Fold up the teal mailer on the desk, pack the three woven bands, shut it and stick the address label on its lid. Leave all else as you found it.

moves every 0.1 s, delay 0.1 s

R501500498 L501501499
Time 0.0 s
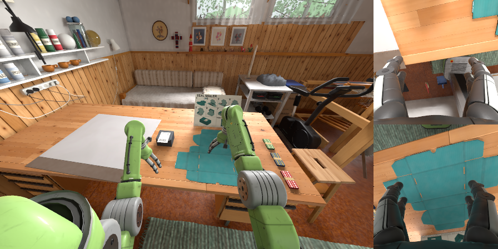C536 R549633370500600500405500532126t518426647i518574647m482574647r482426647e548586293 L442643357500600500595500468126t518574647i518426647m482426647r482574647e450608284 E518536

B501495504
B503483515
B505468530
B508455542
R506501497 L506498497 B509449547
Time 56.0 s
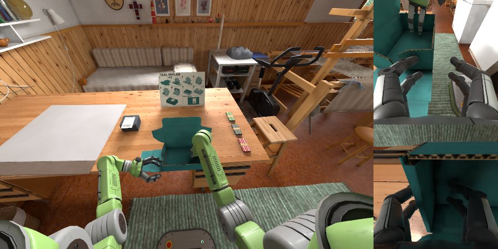C544 R519671357505596528400507494046t519469647i518531646m482531646r482469646e538630269 L457667330591542506506500400064t518536647i518457646m482464646r482536646e436624261 E496545

L500502501
hold
Ri500524503
hold
L500503503
hold
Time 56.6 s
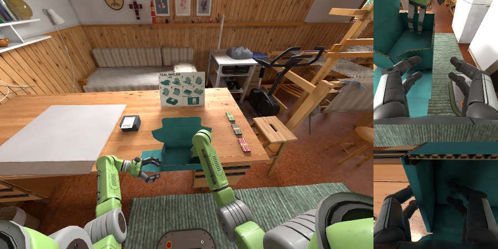C544 R518671357505596528400507494046t519469647i518531646m482531646r482469646e538630269 L457667330591542505506500400058t518537647i518463647m482464646r482537646e435624262 E496545

L500503502
hold
hold
L498501502502501501500
L488497502511505505500
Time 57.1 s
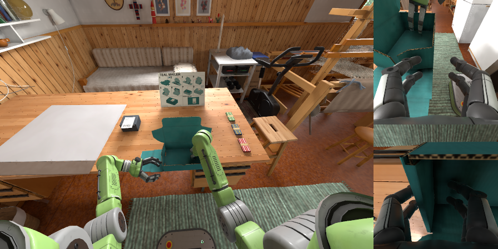C544 R518670357505596528400507494046t519469647i518531646m482531646r482469646e538630269 L456667331591542505506500400058t518537647i518463647m482464646r482537646e435624262 E496545

L477493502521510509500
L472491503526512511500
L472492503527513512500
L472492502527513512500
L473493502527513512500
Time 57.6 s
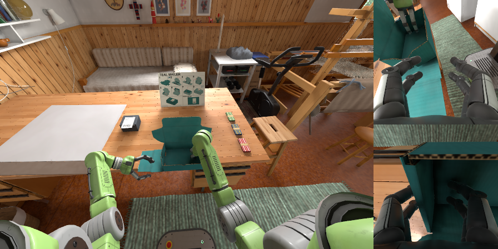C544 R518670357505596528400507494046t519469647i518531646m482531646r482469646e538630269 L444663331584554509484539409058t518537647i518463647m482464646r482537646e433623262 E496545

L479497500525516512500
L484502499523518513500
L486504498522519514500e501498498
L487505497521519515500e503496496
L487505497521519515500e504497494
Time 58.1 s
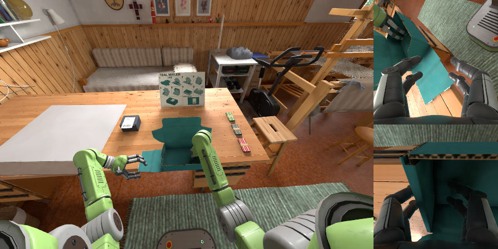C544 R519671357505596528400507494046t519469647i518531646m482531646r482469646e538631269 L434662331573567512449565444058t518537647i518463647m482464646r482537646e432625261 E496545

L488507497521518514500e504501493
L489513500516514511500
L492520503511509507500
L498526506505505504500
L505527507
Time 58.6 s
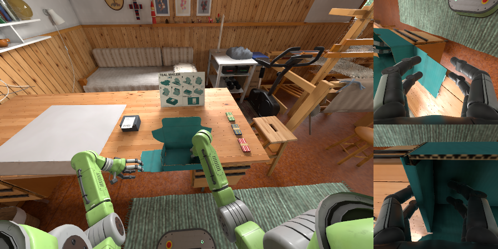C544 R518671357505596528400507494046t519469647i518531646m482531646r482469646e538630269 L428668330563576516427565479058t518537647i518463647m482464646r482537646e434627259 E496545

L514518507
L518505505
Ri500525502 L516493503501500499500
L510484502
L505478502500500498500
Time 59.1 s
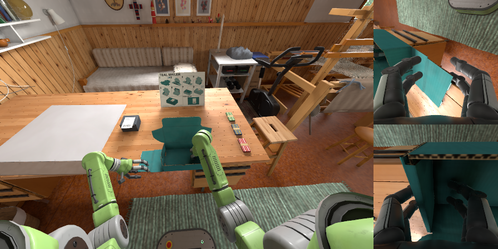C544 R518671357505596528400507494046t519469647i518531646m482531646r482469646e538630269 L434671332563576516426565481058t518537647i518463647m482464646r482537646e436631258 E496545

L504475502500500496500
L507471504501501493500
L511468505502502491500
L517467507503502489500
L521469507503502487500r500497500
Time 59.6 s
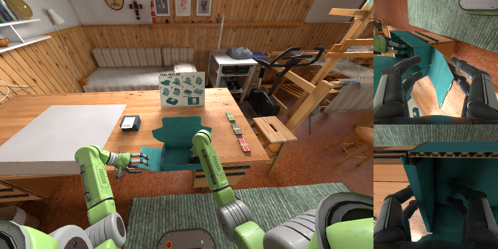C544 R519671357505596528400507494046t519469647i518531646m482531646r482469646e538630269 L439655333570569517433572483058t518537647i518463647m482464646r482540647e436624258 E496545

L524473507501502481500r500496500
Ri500525502 L525477507498502475500r500495500
L524482507495502473500r500495500
L522488507492501473500r500495500e496499510
L520494508489499475500
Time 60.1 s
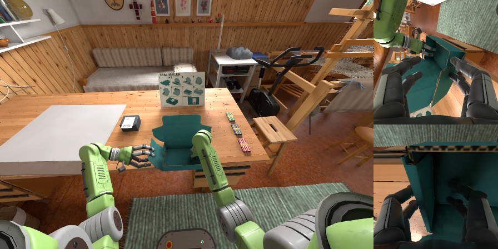C544 R518671357505596528400507494046t519469647i518531646m482531646r482469646e538630269 L452641336591538513464592482058t518537647i518463647m482463646r482537647e434619262 E496545

L518498509485499477500
L515501509481499482500r500499500
L511505510477498486500
L506511510475498490500
L502517508474498493500r500501501
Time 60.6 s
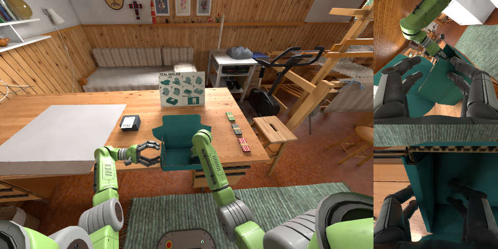C544 R518670357505596528400507494046t519469647i518531646m482531646r482469646e538630269 L460639340599509509496587450058t518537647i518463647m482463646r482534646e432619268 E496545

L499522504475498496500r500502501
L497525498477498498500r500503501
L498524488484499500500r500504500
L500521479492499502500r500504500
L504514477r500504500
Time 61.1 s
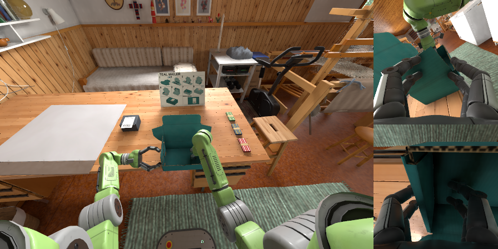C544 R519670357505596528400507494046t519469647i518531646m482531646r482469646e538630269 L459649338599507508502562422058t518537647i518463647m482463646r482536647e431619271 E496545

L509508481499500501500r500501500
L515506490500501502500
L519507500500501504500
L519510506500501508500
L516513508502501512500
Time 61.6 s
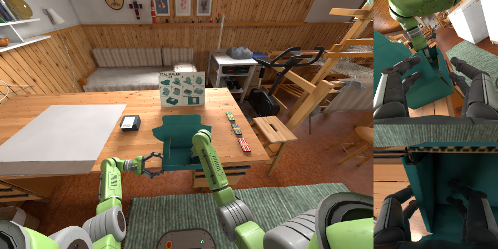C544 R519670357505596528400507494046t519469647i518531646m482531646r482469646e538630269 L465653332599513509499561421058t518537647i518463647m482463646r482538647e436621262 E496545

Ri500524502 L509513504506503517500m500501501
L503512499510505520500
L497509497514506521500
L495507498516508520500
L494507502517510517500m500507500
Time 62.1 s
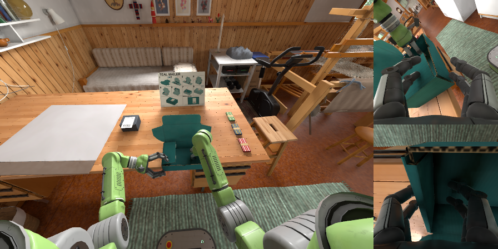C544 R518670357505596528400507494046t519469647i518532646m482531646r482469646e538630269 L466659332590542508473570434058t518537647i518463647m482457647r482538647e439622258 E496545

L493507508518512514500m500509500
L494508515519513510500m500510500
L494508520519513507500m500510499
L495508523517512505500m500509499
L496508524515510504500m500508499
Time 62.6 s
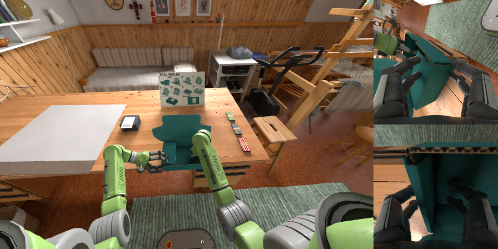C544 R518670357505596528400507494047t519469647i518532646m482531646r482469646e538630269 L463662338582556507448580470058t518537647i518463647m482462647r482538647e439624262 E496545

L498509524513509503500m500508499
Ri500523502 L499509523511508503500
Ri500522503 L499507517508505502500
L499505511504502503500
L503502507502499511500
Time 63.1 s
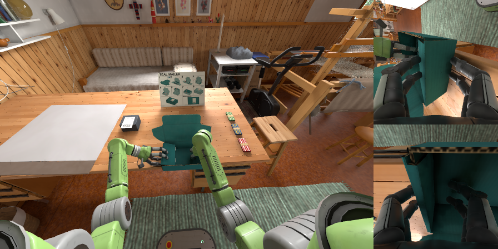C544 R518670357505596528400507494047t519469647i518532646m482531646r482469646e538630269 L462665348581558506442581494058t518537647i518462647m482463646r482538647e436625271 E496545

L507499507503498520500
L510497506503497524500
L510497506502497525500m500505500
L510497505501497526500
L509498504499499526500m500502501
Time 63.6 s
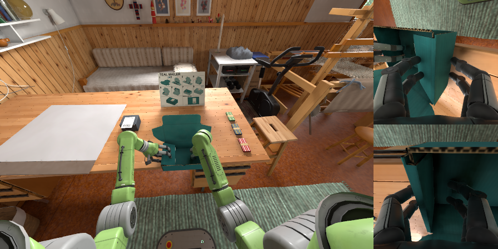C544 R518670357505596528400507494046t519469647i518531647m482531646r482469646e538630269 L465663351554583512417555496058t518537647i518462647m482467646r482538647e442625269 E496545

L507499503497500525500m500500501
L506500503496501525500m500499501
L506501502495501525500m500498501
L505501502495500523500i500501499m500498500
L503502502497500515500m500498500
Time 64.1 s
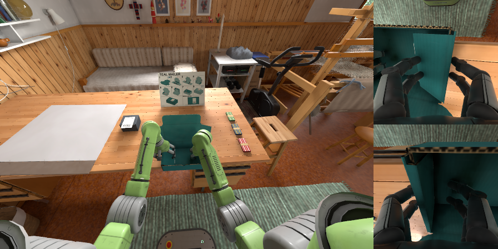C544 R518670357505596528400507494046t519469647i518531647m482531646r482469646e538630269 L468662351512599507401513495058t518537647i518463647m482466647r482538647e450621273 E496545

hold
Ri500522502 Lm500498500
hold
Lt500497500i500500501m500503500r500497500
L497504502502500500500t500495500m500505500r500495500
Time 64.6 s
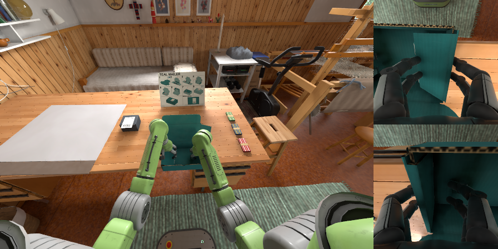C544 R518670357505596528400507494046t519469647i518531647m482531646r482469646e538630269 L468662351503600505400504495058t518537647i518463646m482464647r482538647e453619275 E496545

L495506502505500500500t500495500m500505500r500495500
L494507503506499500500t500494500m500500499r500495500
L494507503506499500500t500492500m500499500r500493500
L493507503506500499500t500494500i500501500m500499500r500489500
L494506502506500499500t500494500i500501500r500494500
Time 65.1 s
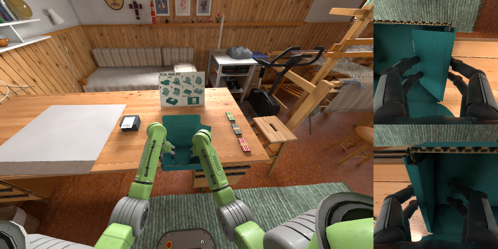C544 R518670357505596528400506494047t519469647i518532647m482531646r482469646e538630269 L466664353504599514400505495050t518527647i518461647m482465647r482529647e451623271 E496545

Ri500521502 L495506502505500499500t500500499i500501500r500494500
L496506501505499499500t500494498i500510499m500509498r500493497
L496505501505499499500i500511499m500510498r500492497
L496505500504500499500t500494499m500509499
L496504500503500499500i500509499m500507499r500496499
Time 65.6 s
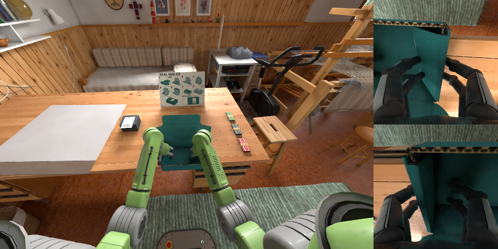C544 R518670357505596528400506494047t519469647i518532646m482531646r482469646e538630269 L464666353506597523400508495040t518520645i518464647m482470646r482519645e450627266 E496545

Ri500520503 L496503500503499499500t500498500
L496501500503500500500t500497500i500508499m500507499r500496500
L496501500t500497500m500507499r500496500
L497502500501500500500t500497500i500508499m500507499r500496500
L498502501t500497500i500508499m500507499r500496500
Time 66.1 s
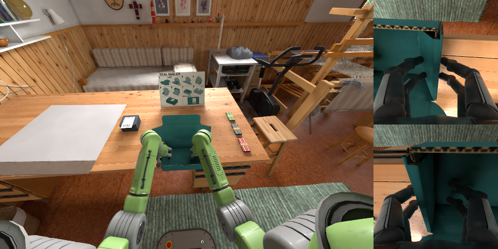C544 R518670357504596528400506494047t519469647i518532646m482531646r482469646e538630269 L463666353507596527401509495030t518515645i518469646m482474646r482514644e449628263 E496545

Lt500496499i500508498m500508498r500496499
Lt500495499i500509498m500510498r500494498
R499502501500500500500i500520503 Lt500494499i500510498m500511498r500493498
Lt500494498i500510498m500511497r500491497
Ri500515501 Lt500493498i500509498m500512497r500490497
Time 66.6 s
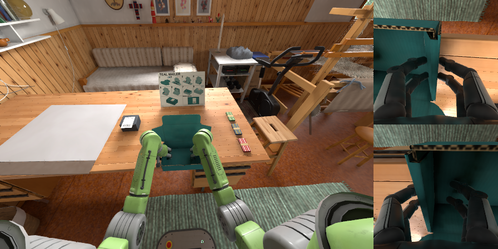C544 R518669357503596527400505493056t519469647i518541649m482531646r482469646e538630269 L462666352507596528401509495019t518511645i518476645m482479645r482511644e449629262 E496545

Ri500507500 L501501499t500492497i500509498m500513496r500489496
Ri500504500 Lt500491496i500510497m500514495r500488495
Ri500501500 Lt500490496i500512497m500515495r500486494
R501509496501500497500i500499500 L501501499t500489495i500513496m500517494r500485493
R502516493501501496500i500496499 L502500498i500514496m500518494r500484493
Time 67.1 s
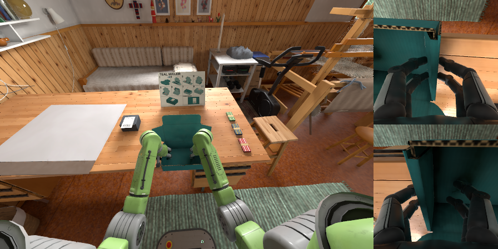C544 R518669357504596528400506494058t519469647i518543649m482531646r482469646e538630268 L463666352507596528401509495018t518511645i518477645m482479645r482510644e449628261 E496545

R502518492500501496500i500494500 Lt500488494i500515495m500519493r500483492
R503518493i500493500 L502500499t500487494i500517494m500520492r500482491
Ri500492501 Lt500486494i500518494m500521492r500481491
Ri500492502 Lt500486493i500519493m500523491r500480490
Ri500491502 Lt500485493i500520493m500524490r500479489
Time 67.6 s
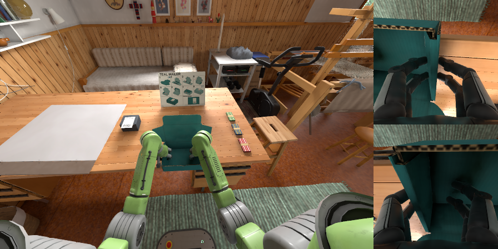C544 R518670356504596529400506495053t519469647i518539645m482531646r482469646e539630268 L463666352507596528401509495017t518510645i518477645m482479646r482509644e450629262 E496545

Ri500489502 Lt500484492i500522492m500525489r500478488
Ri500488502 Li500523491m500527488r500477487
Ri500487502 Lt500483491i500524491r500476487
Ri500486502 Lt500482490i500525490m500529487r500475486
Ri500485502 Lt500481490i500526490m500530486r500474485
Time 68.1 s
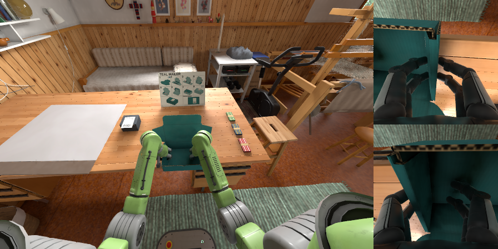C544 R518670356504596529400505495052t519469647i518537646m482531646r482469646e539630268 L463666352507596528401509495015t518510645i518478645m482480645r482509644e450629262 E496545

Ri500484501 Lt500481490i500524490m500529486r500473484
Ri500484501 Lt500481489m500528486r500473483
Lt500480489i500523488m500528486r500473483
Ri500485500 Lt500479488i500524487m500529485r500472482
Ri500485500r500502500 L502498500i500525487
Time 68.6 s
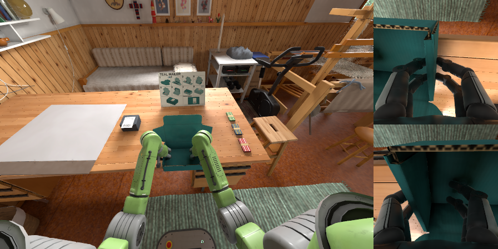C544 R518670356504596528400505495049t519468647i518533647m482531646r482467647e539630268 L463666352507596528401509495003t519506644i518487643m482486644r482504643e450629262 E496545

Ri500485500r500503500 Lm500530484r500472482
Rt500502500
Ri500484500r500504500
Rt500503499i500484499
Rr500505499 L502501501500500503500t500483491i500521489m500525488r500477486
L503504501500500510500t500486493i500518492m500522491r500480489
Ri500483499r500505499 L504507500499500515500t500488494i500515493m500519492r500483491
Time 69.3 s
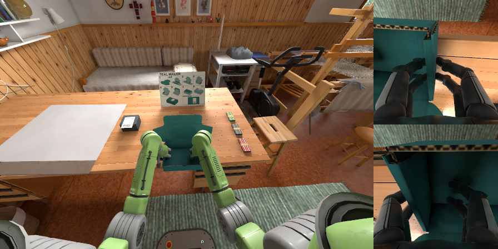C544 R518670356504596529400505495049t519468647i518533647m482531646r482467647e539630268 L463666352506596528400507495003t519505644i518486643m482485644r482504643e450629262 E496545

Rr500505499 L505511500499500516500t500491495i500511495m500514495r500486493
L504515500498500517500t500490495i500512495r500485492
Rt500503500i500486499r500505499 L504518500498500517500t500491495i500510496m500512496
Rr500505499 L504519500497500514500t500491496i500509498m500513495r500485493
Ri500490500 L502519500497500508500
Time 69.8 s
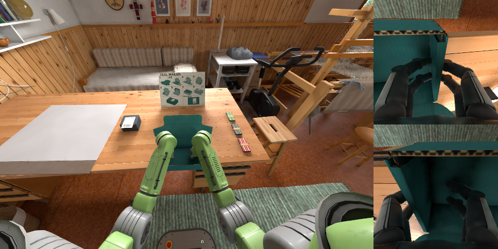C544 R518670357505596529400506495042t518469646i518527646m482531646r482468647e539630269 L464667353479594529402480495004t519506644i518486642m482487643r482508644e455629265 E496545

Ri500493500r500505499 Lt500491496i500507499m500510497r500484493
Ri500495501 L500517499i500506499m500509498
Ri500496502 Lm500508498
R504510499t500497500i500502502m500505500r500501500 L500516499498500499500t500485492i500514495m500516493r500476487
R505502499t500490500i500510503m500510500r500494500 L499514499498500495500t500479487i500523489m500525487r500467479
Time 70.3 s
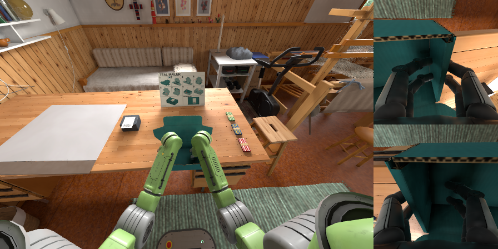C544 R518670357505596529400507495039t518470647i518525645m482531646r482469646e538631269 L464667353473592528404473494004t519507645i518487642m482489642r482509645e456628266 E496545

R504486499t500485499i500517502m500513500r500488500 L498512499498501492500t500478487i500523489
R502464499t500489500i500519501r500488500 L498510499499501491500i500523489m500526487r500467479
R504449501t500495500i500512499r500492500 L498508499499500491500
R513451501i500505499 L498506499499500490500
R527463500i500501499 L498504499499500490500
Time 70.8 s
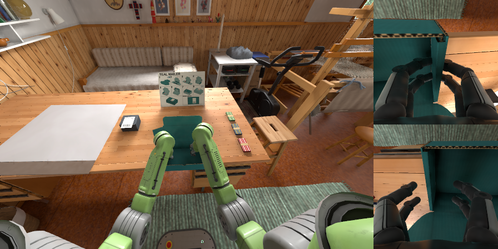C544 R520654355507596529401509495073t518455646i518544647m482544646r482457646e538626269 L463667353487595528401488495003t519506644i518487642m482488643r482507644e453628263 E496545

R542480498498500500500 L498502498500500491500i500525487m500528484r500469481
R551495493495501501500 L498501498500500493500
R554508486492501501500 L499501497499500496500
R553515481490501502500 Li500527485m500530482r500470481
R553518480489501502500 L500502498500500499500t500482490i500525487m500528485r500473484
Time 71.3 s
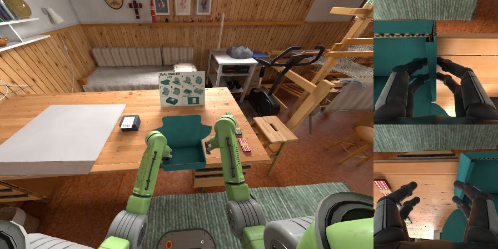C544 R543649351505598520400507494073t518455646i518544647m482544646r482456646e543621268 L463666352498596528400500495003t519505644i518486643m482488643r482506644e451628261 E496545

R553518480489502502500 Lt500488494i500517492m500521490r500480490
R552518480489502502500
R542515483491501502500
R522509491
hold
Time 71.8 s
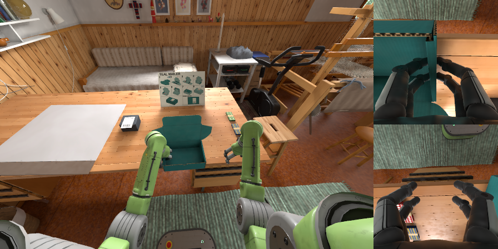C544 R568657341500600503400500496073t518455646i518544647m482544646r482456646e550619268 L463667352499596528400500495004t519506645i518486643m482487644r482507644e450628261 E496545

hold
hold
hold
R500501499 Lt500486493i500519491m500523488r500478489
R500501498 Lt500484491i500523488m500526485r500475486
Lt500481489i500526485m500529482r500472483
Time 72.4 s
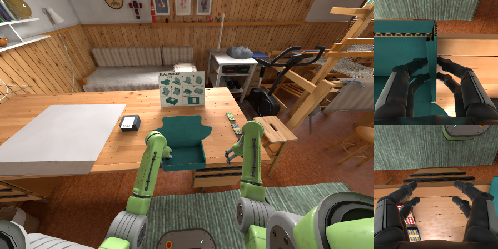C544 R568657341501600503400501496073t518455646i518544647m482544646r482456646e550619268 L463667352499596528400500495004t519506645i518486643m482487644r482507644e450628261 E496545

Lt500482490i500525486m500529483r500473484
R500501499 Lt500488494i500518492m500521489r500480490
Lt500485492i500521489m500525487r500477488
Lt499482489i500526485m500529482r500472483
Lt500487493i500520490m500523488r500479489 B505496500
Lt500486492i500521489m500525486r500477488 B515488500
R501502501499500500500 Lt500488494i500518491m500522489r500481490 B526478500
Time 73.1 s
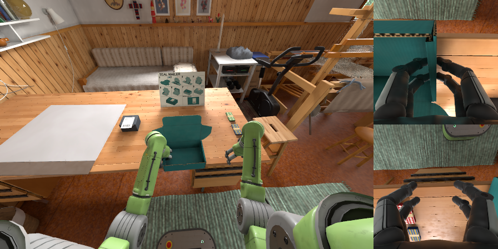C544 R569657341501600503400501496073t518455646i518544647m482544646r482456646e551619268 L463667352499596528400500495004t519506645i518486643m482487644r482507644e451629261 E496545

B535470501
B542464501
B546460501
B547460500
Lt500487493i500520490m500524487r500479489 B544462501
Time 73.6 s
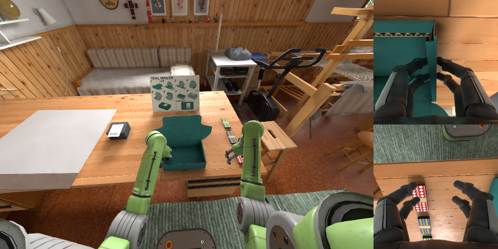C544 R568658340501600502400501496073t518455646i518544647m482544646r482456646e548619265 L463667352499596528400500495004t519506645i518486643m482487644r482507644e448628258 E496545

Lt500484491i500523487m500527484r500476486 B539467501
Lt500482490i500527485m500530482r500473484 B530474501
Lt500481489i500528484m500531481r500471483 B520483500
B509492500
hold
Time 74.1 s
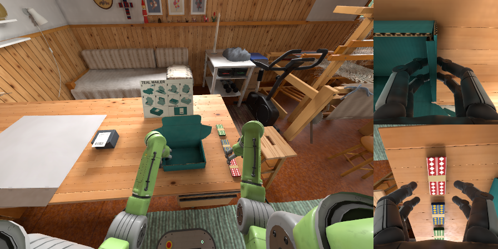C545 R568658339501600501400501496073t518455646i518544647m482544646r482456646e549619265 L462667350498596528400500495003t519506645i518487643m482488643r482507644e449628258 E496545

hold
Lt500483490i500525485m500529482r500474485
Lt500489494i500518490m500522488r500482491
Lt500487494i500520490m500524487r500480490
Lt500488494i500519490m500523487r500481490
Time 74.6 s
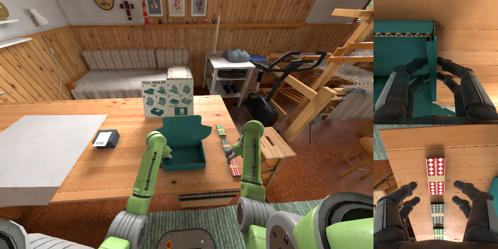C544 R569657341501600502400501496073t518455646i518544647m482544646r482456646e551619268 L463667352499596528400500495004t519506645i518487643m482488643r482507644e451629261 E496545

Lt500487494i500520490m500524487r500480490
Lt500484492i500523487m500527484r500476487
Lt500482490i500526485m500530482r500473485
Lt500481489i500528483m500531480r500471483
R499507498t500502500i500498500m500497500r500503500 L497501502t500486493i500522488m500525486r500478489
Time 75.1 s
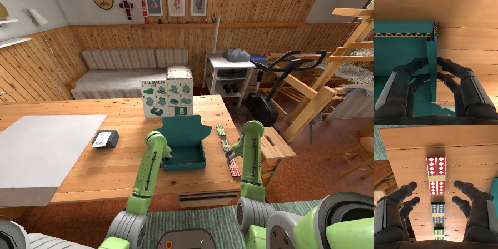C544 R568657340501600502400501496073t518455646i518544647m482544646r482456646e551619268 L463667352499596528400500495003t519506645i518487643m482488643r482507645e451628261 E496545

R497520497t500508500i500490500m500489500r500511500 L491501508t500489494i500519490m500522488r500482491
R496528496500500501500t500502500i500497500m500497500r500503500 L485501512t500486493i500522488m500525485r500478489
R497527497i500501500m500502500r500498500 L482501514t500483491i500525486m500529483r500475486
R498522497 L483501514500501500500t500481489i500528483m500531480r500472483
R499518498 L483501513
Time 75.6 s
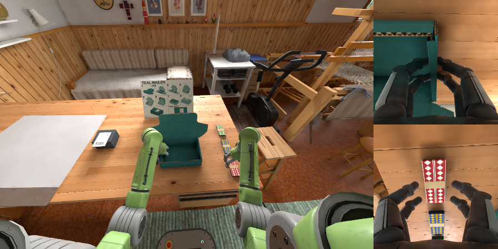C544 R567668339500600501400500496066t518458646i518541647m482541646r482460647e550624266 L457667357499596528400500496003t519506645i518487643m482488643r482507645e450628265 E496545

R500513499 L483501513r500472484
R500507499 L484501513
L485501512
L488503509
L492506505
